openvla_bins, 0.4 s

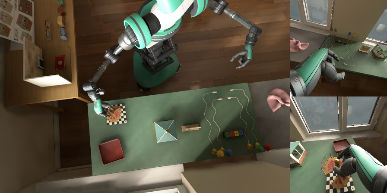R -228 103 1085, 61 32 73, -27 94 -20, 16, tips 15 25 124, 15 69 126, 6 43 73, -10 40 64, -22 40 58. L 612 -225 1111, -64 50 59, -52 -84 15, 28, tips 15 -17 124, 15 -76 125, 6 -43 74, -10 -41 66, -21 -40 59. Base. Camera 2022, 0 -18 -98

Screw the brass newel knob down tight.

129 129 127 131 83 62 42 128 128 128 128 128 128 128 128 128 128 128 129 128 128 128 128 128 128 128 128 128 73 128 128 128 128 128 128 128 128 128 128 128 128 128 128 128 128 128 128
